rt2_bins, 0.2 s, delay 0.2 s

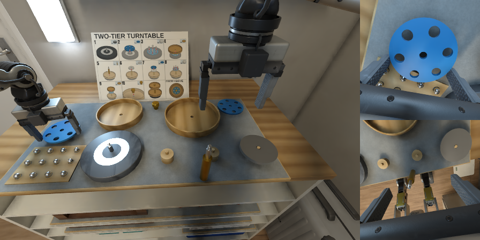R 385 -123 237, 0 0 -100, 0 -100 0, 110. L 503 384 45, 0 0 -100, 23 -97 0, 106. Base. Camera 124 -4 423, 75 -4 -66, -5 -100 0

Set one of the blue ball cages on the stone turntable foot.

0 128 128 128 128 128 128 0 113 98 140 128 127 122 39 128 128 128
